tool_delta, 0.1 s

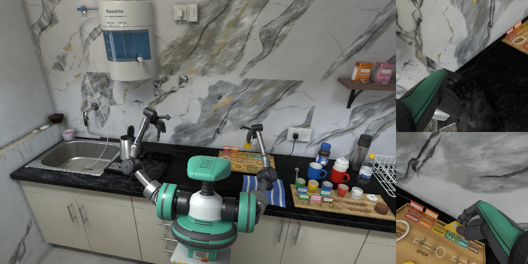R 368 849 1534, -12 98 15, 21 -13 97, 1, tips 15 40 125, 24 55 126, 6 56 125, -10 42 58, -22 41 52. L -245 702 1362, 0 100 0, -20 0 -98, 96, tips 15 12 123, 21 -106 124, 4 -106 125, -13 -107 122, -28 -104 102. Base. Camera 1010, 0 45 89, 100 1 0

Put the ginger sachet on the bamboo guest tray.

R522522531499501500499t502509497i499495498m500495498r500499500l501499501 L500500500 B500500500
